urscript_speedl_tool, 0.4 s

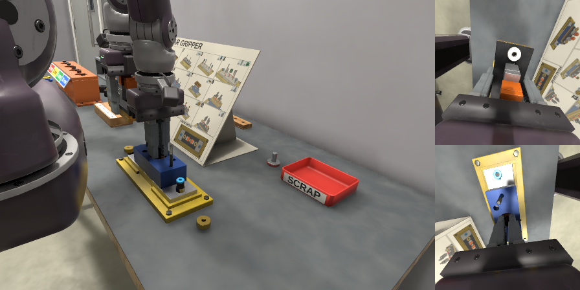R -106 239 482, 0 100 1, -79 0 -61, 11. L -190 185 587, -1 100 0, 79 0 62, 56. Base. Camera 317, 3 42 91, 100 -6 0

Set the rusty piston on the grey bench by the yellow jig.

speedl(in_tool([0.000, -0.001, -0.018, 0.00, 0.00, 0.00]), a=5) # right
rq_move(255) # right
speedl(in_tool([0.000, 0.000, 0.000, 0.00, 0.00, 0.00]), a=5) # left
rq_move(130) # left
set_base([0.000, 0.000, 0.000])
